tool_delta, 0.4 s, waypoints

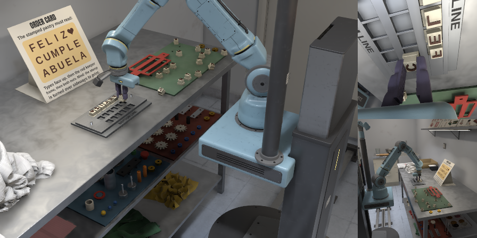R -222 838 1458, -1 100 0, -84 -1 54, 17. Base. Camera 1739, -1 55 84, 100 1 0

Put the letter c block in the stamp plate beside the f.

R500500503500500500493
